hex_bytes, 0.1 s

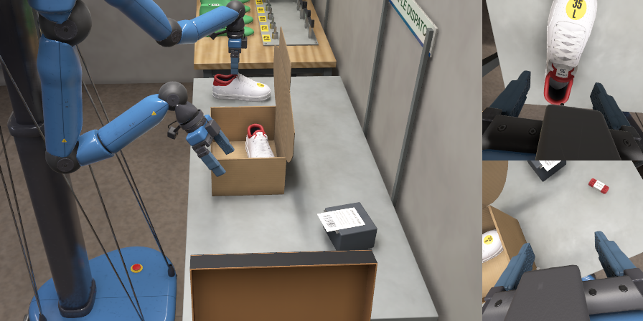R -42 893 1238, 57 81 -12, -21 0 -98, 94. L -17 998 2023, 0 100 -1, -3 -1 -100, 94. Base. Camera 1137, 0 59 81, 100 -1 0

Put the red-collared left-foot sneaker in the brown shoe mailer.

80080080080080080000080080080080080080000A800800800
